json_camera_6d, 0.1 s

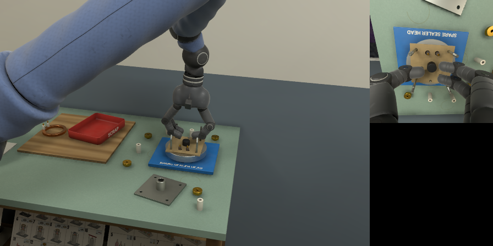R 7 43 1180, -9 89 44, -98 -16 13, 27, tips 0 -25 159, 15 24 160, -15 24 160. Base. Camera 620, 4 -90 -43
{"arm": {"position": [0.007, 0.043, 1.180], "rotation": [-0.191, 0.415, -0.890, -0.977, -0.165, 0.133], "gripper": 0.027, "thumb": [0.000, -0.025, 0.159], "index": [0.015, 0.024, 0.160], "middle": [-0.015, 0.024, 0.160]}, "base": [0.000, 0.000, 0.000]}

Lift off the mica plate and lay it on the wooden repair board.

{"arm": {"position": [0.006, 0.057, 1.187], "rotation": [-0.192, 0.415, -0.889, -0.977, -0.165, 0.134], "gripper": 0.025, "thumb": [0.000, -0.023, 0.159], "index": [0.015, 0.022, 0.160], "middle": [-0.015, 0.022, 0.160]}, "base": [0.000, 0.000, 0.001]}
